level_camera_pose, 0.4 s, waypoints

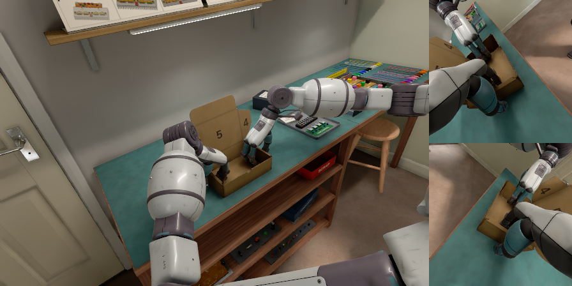R 110 602 760, -1 99 11, -84 5 -53, 36, tips 21 30 154, 30 87 155, 5 86 154. L -75 601 635, -17 99 0, -80 -14 -58, 40, tips 21 -30 153, 30 -94 156, 5 -87 154. Base. Camera 1431, -6 56 83, 99 11 0
R527651440499599511416505447036t500500500i500500500m500500500 L481650409483599500420486442040t500500500i500500500m500500500 B500500500

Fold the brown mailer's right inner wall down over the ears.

R527646441499599511416505447023t501507499i500494499m500498500 L481651409490599505419495441032t500497500i500509499m501500500
